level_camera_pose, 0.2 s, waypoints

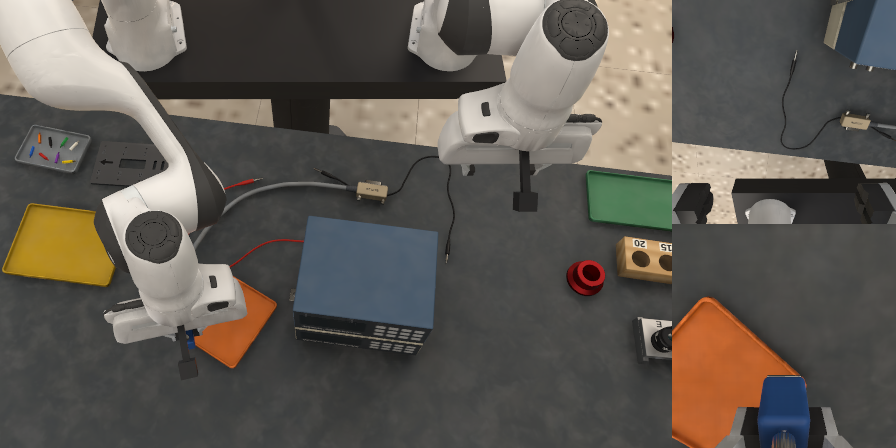R -216 957 270, -3 99 -16, -96 -7 -25, 20. L 264 742 459, 0 100 0, -100 0 -2, 80. Camera 1046, 3 90 44, 100 -3 0
R446739317497599484404493475020 L566686365500600500400500498080

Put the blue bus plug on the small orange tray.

R446739317497599485404493475000
